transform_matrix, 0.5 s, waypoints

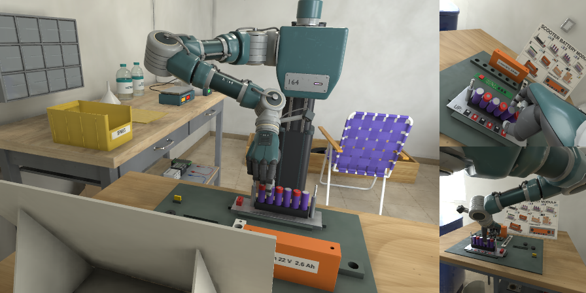R 428 -32 898, 7 11 -99, 100 -1 7, 20, tips 15 23 124, 15 72 125, 6 43 72, -10 40 64, -21 40 56. Base. Camera 1102 28 1250, -90 -26 -35, -29 96 4
matrix: 0.000 0.998 0.068 0.428 0.994 -0.007 0.106 -0.032 0.106 0.068 -0.992 0.898; gripper: 0.020; thumb: 0.015 0.023 0.124; index: 0.015 0.072 0.125; middle: 0.006 0.043 0.072; ring: -0.010 0.040 0.064; little: -0.021 0.040 0.056
base: 0.000 0.000 0.000

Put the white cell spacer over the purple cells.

matrix: -0.003 0.997 0.077 0.446 0.994 -0.006 0.109 -0.039 0.110 0.076 -0.991 0.926; thumb: 0.016 0.022 0.124; index: 0.015 0.071 0.125; middle: 0.006 0.043 0.074; ring: -0.010 0.040 0.066; little: -0.022 0.040 0.059
